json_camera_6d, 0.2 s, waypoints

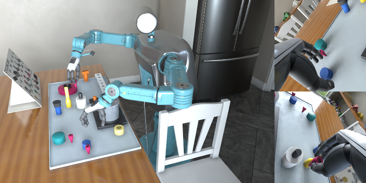R -369 -66 1431, 0 87 49, -37 45 -81, 16, tips 15 31 124, 21 61 125, 4 63 125. L -201 151 1135, -1 88 48, 100 3 -4, 61, tips 15 -9 124, 22 -84 125, 4 -85 126. Base. Camera 804, 0 -87 -49
{"right": {"position": [-0.369, -0.066, 1.431], "rotation": [0.929, 0.183, -0.322, -0.370, 0.453, -0.811], "gripper": 0.016, "thumb": [0.015, 0.031, 0.124], "index": [0.021, 0.061, 0.125], "middle": [0.004, 0.063, 0.125]}, "left": {"position": [-0.201, 0.151, 1.135], "rotation": [0.051, -0.482, 0.875, 0.999, 0.032, -0.041], "gripper": 0.061, "thumb": [0.015, -0.009, 0.124], "index": [0.022, -0.084, 0.125], "middle": [0.004, -0.085, 0.126]}, "base": [0.000, 0.000, 0.000]}

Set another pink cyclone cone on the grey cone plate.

{"right": {"position": [-0.290, -0.058, 1.369], "rotation": [0.929, 0.180, -0.323, -0.370, 0.454, -0.810], "gripper": 0.000, "thumb": [0.016, 0.043, 0.120], "index": [0.021, 0.052, 0.122], "middle": [0.005, 0.059, 0.123]}, "left": {"position": [-0.223, 0.211, 1.093], "rotation": [-0.071, -0.478, 0.875, 0.998, -0.035, 0.062], "gripper": 0.061, "thumb": [0.015, -0.008, 0.124], "index": [0.021, -0.084, 0.125], "middle": [0.004, -0.085, 0.126]}, "base": [-0.001, 0.001, 0.000]}
